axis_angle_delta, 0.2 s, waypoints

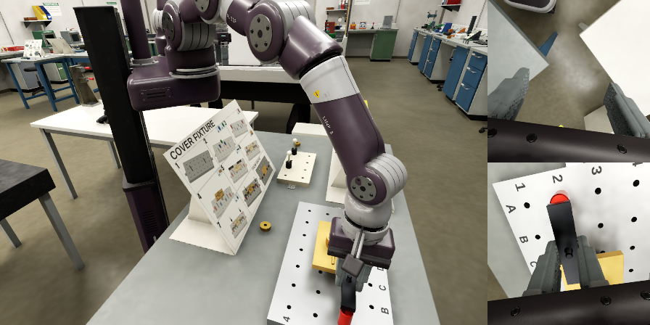R 222 -660 82, -1 1 -100, -77 64 1, 24. L 277 330 334, -1 0 -100, -1 100 0, 94. Base. Camera -58 -899 521, 28 82 -49, 94 -34 -4

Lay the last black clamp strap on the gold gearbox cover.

right position: 0.0 0.0 -0.4; gripper: 0.0
left position: 0.0 0.0 0.0
base: 0.0 0.0 0.0
